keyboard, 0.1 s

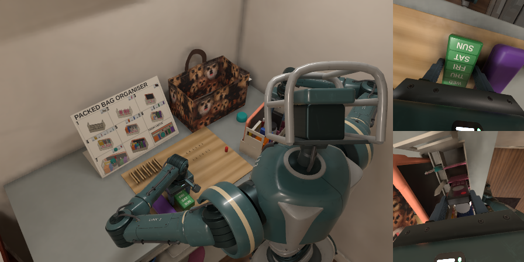R 373 946 1029, -2 100 1, 79 3 -61, 52. L -61 1079 683, 0 100 0, -77 0 -63, 68. Base. Camera 1102, 0 72 70, 100 -1 0

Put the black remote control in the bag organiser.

R> f1 z15 L> x37
